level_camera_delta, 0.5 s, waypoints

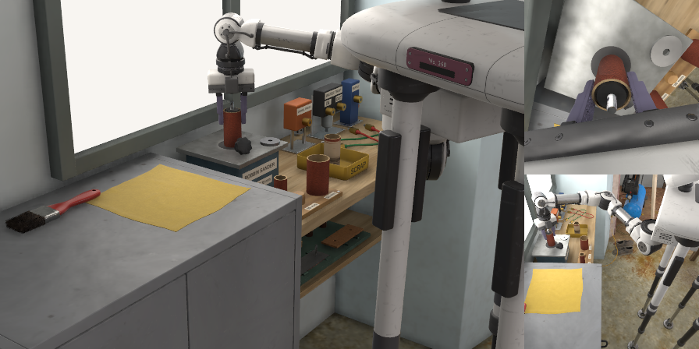R -73 622 1922, 1 100 1, 100 -2 6, 44. Base. Camera 815, 0 37 93, 100 0 0

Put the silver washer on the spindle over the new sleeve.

R500493500500501500522 B500500500
